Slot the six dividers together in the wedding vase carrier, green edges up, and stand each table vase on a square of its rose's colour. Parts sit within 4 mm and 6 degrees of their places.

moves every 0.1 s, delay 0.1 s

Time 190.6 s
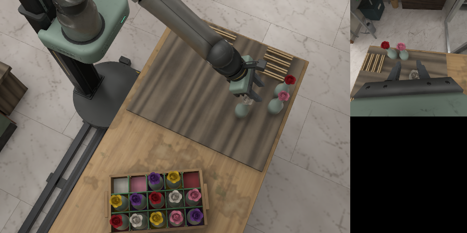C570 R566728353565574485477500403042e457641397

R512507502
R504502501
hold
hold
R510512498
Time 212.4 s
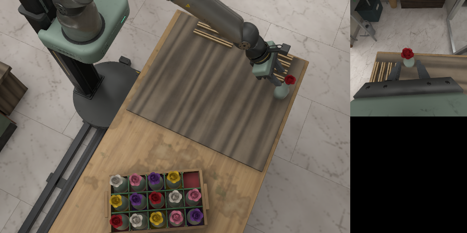C570 R586739369563575480469500405042e471649403

R519522495
R515518495
R508509497
hold
hold
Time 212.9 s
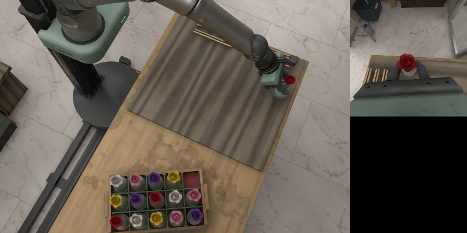C570 R593748367563575480470500405042e480660400

hold
R500500500500500500460
R500500500500500500460
R500500500500500500470
hold
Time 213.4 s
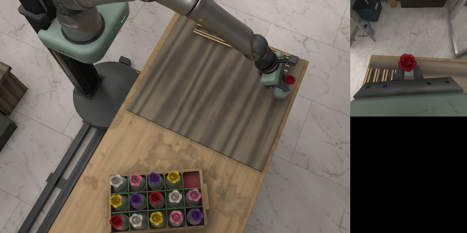C570 R593748367563575480470500405021e480660400

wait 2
R495490495500503499500
R489481488500506500500
R478480477500511500500e488482507
R467486466500516500500
R462488462500518500500
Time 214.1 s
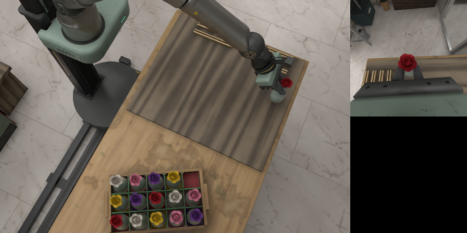C570 R586742360561574472458500409021e477655403

R462489461500518500500
R462491460500518501500
R461491461500518501500
R460491461500518500500
R461491461500518500500
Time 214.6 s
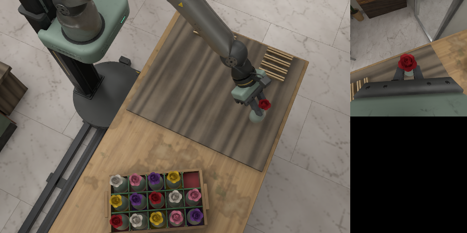C570 R564736338548574453430501429021e472647409

R460492461500518501500
R461492462499518500500
R460492462499518500500
R461492462500517501500
R460492462500517501500
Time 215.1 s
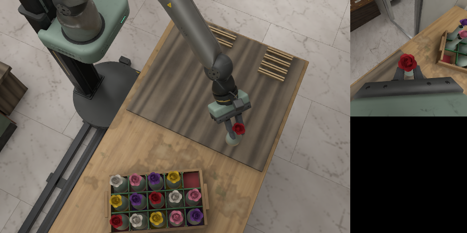C570 R542731317529574440410500457021e470645411

R460493462500518500500
R461493463500518500500
R460495462500518500500
R460499463500518500500e502509484
R463503466500517500500e504511483
